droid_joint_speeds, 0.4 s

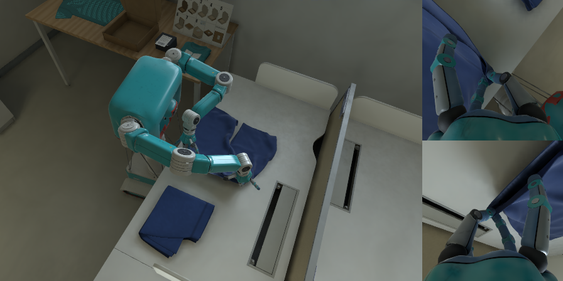R joints 106 45 -113 70 -62 57 137, 616 -224 96, 16 6 -98, 18 98 9, 0, tips 0 -2 123, 75 0 122, 0 5 121, -83 0 119. L joints 94 11 -76 107 -105 66 14, 278 -152 94, 1 -41 -91, -22 -89 40, 0, tips 0 -5 120, 76 0 121, 0 -12 127, -85 0 118. Torso joints 334. Base. Camera 548 -873 1392, -11 54 -84, 95 29 7

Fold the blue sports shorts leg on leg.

[-0.22, 0.10, 0.00, -0.10, 0.06, 0.02, -0.21, 1.00, 0.000, 0.000, 0.000, 0.000, 0.000, 0.000, 0.000, 0.000, 0.000, 0.000, 0.000, 0.000, -0.14, -0.33, -0.11, -0.44, -0.01, -0.18, -0.17, 1.00, 0.000, 0.000, 0.000, 0.000, 0.000, 0.000, 0.000, 0.000, 0.000, 0.000, 0.000, 0.000, 0.000, 0.000, 0.000, 0.002]
